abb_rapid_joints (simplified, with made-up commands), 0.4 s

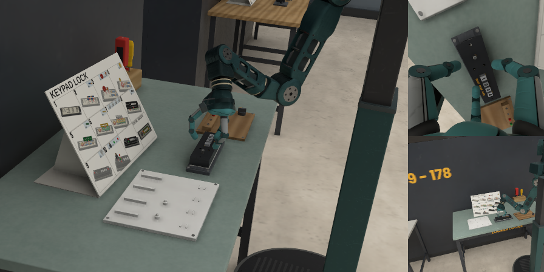R joints -44 15 107 39 -110 104, 326 317 79, 15 6 -99, 71 -70 7, 66, tips 0 -40 147, 36 21 149, -36 21 148. Torso joints 725. Base. Camera -101 1746 744, 27 -87 -40, -94 -33 9
MoveAbsJ [-44.1,15.4,107.4,39.2,-110.2,103.5], v10, fine, tool0;
g_MoveTo 65.7;
Set_thumb [0.0,-40.0,147.2];
Set_index [36.4,21.0,149.1];
Set_middle [-35.8,20.7,148.1];
Set_torso [724.9];
Set_base [0.0,0.0,0.0];

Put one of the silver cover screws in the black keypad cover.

MoveAbsJ [-41.5,1.8,124.7,26.9,-113.3,63.2], v200, fine, tool0;
g_MoveTo 34.1;
Set_thumb [0.0,-27.3,136.2];
Set_index [19.9,11.5,136.2];
Set_middle [-20.4,11.7,136.5];
